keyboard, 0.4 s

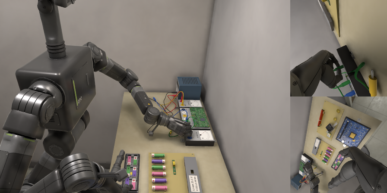R -59 584 500, 34 29 90, 17 92 -36, 96, tips 15 -12 123, 21 106 124, 4 106 125, -13 107 122, -28 104 102. L 243 778 941, 81 35 46, -49 -3 87, 0, tips 17 -36 106, 19 -56 109, 7 -45 62, -10 -43 56, -22 -42 51. Base. Camera 835, 0 52 85, 100 -1 0

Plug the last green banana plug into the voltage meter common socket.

L> z6 thumb 0 8 1 index -1 -8 1 middle 0 1 1
